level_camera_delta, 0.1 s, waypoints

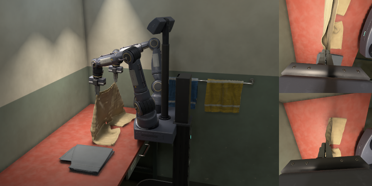R -209 612 2176, -8 100 2, 96 8 -28, 2. L -309 611 1833, -8 100 2, 96 8 -28, 2. Base. Camera 1768, -1 32 95, 100 2 0

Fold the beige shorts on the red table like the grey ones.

R487514504502501507499 L487514504502501506499 B499500500
